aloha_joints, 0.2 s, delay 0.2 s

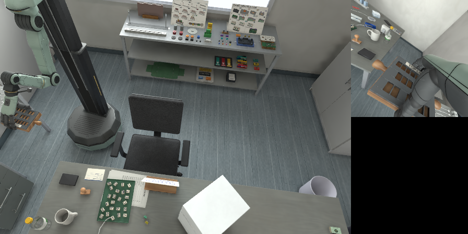R joints -4 9 134 -3 -106 3, 540 42 334, 0 0 -100, 100 0 0, 115, tips 20 -20 143, 27 132 145, 5 131 148, -16 131 143. Torso joints 747. Base. Camera 1006 1106 1500, -54 -10 -84, -25 97 5
[-0.074, 0.152, 2.341, -0.052, -1.848, 0.045, 1.00, 0.020, -0.020, 0.143, 0.027, 0.132, 0.145, 0.005, 0.131, 0.148, -0.016, 0.131, 0.143, 0.747, 0.000, 0.000, 0.000]

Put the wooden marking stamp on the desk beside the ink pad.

[-0.076, 0.155, 2.349, -0.055, -1.857, 0.045, 1.00, 0.016, 0.001, 0.148, 0.026, 0.115, 0.150, 0.005, 0.116, 0.150, -0.016, 0.122, 0.146, 0.747, 0.089, 0.009, 0.212]
